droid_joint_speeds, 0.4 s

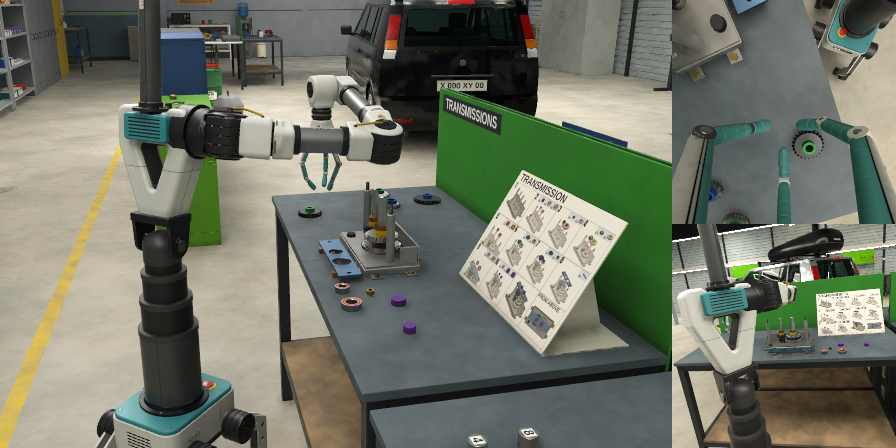R joints 85 57 -67 109 -91 106 152, 474 -232 123, -1 0 -100, 21 98 -1, 40, tips 0 -26 200, 23 13 199, -23 13 199. Torso joints 283. Base. Camera -1268 -1204 665, 84 44 -32, 47 -88 0

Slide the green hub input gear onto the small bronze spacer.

[-0.11, -0.39, -0.14, -0.30, -0.23, -0.16, -0.01, 0.77, 0.000, 0.000, 0.000, 0.000, 0.000, 0.000, 0.000, 0.000, 0.000, 0.000, 0.000, 0.000, 0.000]
